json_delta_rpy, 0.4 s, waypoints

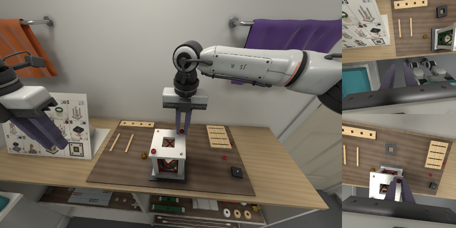R 464 -11 1037, 0 0 -100, 0 -100 0, 17. L 333 344 1096, 0 0 -100, 5 -100 0, 28. Base. Head 4 40. Camera 155 7 1376, 76 6 -64, 8 -100 0

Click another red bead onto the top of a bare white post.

{"right": {"position": {"x": 0.0, "y": -0.1, "z": -0.1}, "rotation": {"roll": -0.3, "pitch": -0.1, "yaw": 0.3}, "grip": 0.24}, "left": {"position": {"x": -0.1, "y": -0.1, "z": -0.4}}, "head": {"pan": 0.1, "tilt": 0.0}}
